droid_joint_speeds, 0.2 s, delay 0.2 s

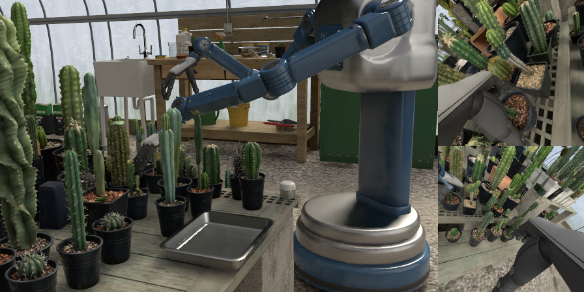R joints 6 45 24 108 49 -89 -3, 630 -625 798, 0 0 -100, 100 0 0, 136, tips 21 -15 175, 30 148 177, 6 149 178, -18 150 173, -40 147 146. L joints 64 -12 -89 37 32 -58 67, 878 -191 551, -1 8 -100, -100 0 1, 136, tips 21 15 175, 30 -149 177, 6 -149 178, -18 -150 173, -40 -147 146. Torso joints 234. Camera 1329 1724 1101, -35 -91 -23, -93 36 -3

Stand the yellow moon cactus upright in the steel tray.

[0.00, 0.00, 0.00, 0.00, 0.00, 0.00, 0.00, 0.00, 0.000, 0.000, 0.000, 0.000, 0.000, 0.000, 0.000, 0.000, 0.000, 0.000, 0.000, 0.000, 0.000, 0.000, 0.000, 0.00, -0.01, 0.00, -0.02, 0.00, 0.01, 0.00, 0.00, 0.000, 0.000, 0.000, 0.000, 0.000, 0.000, 0.000, 0.000, 0.000, 0.000, 0.000, 0.000, 0.000, 0.000, 0.000, 0.000]
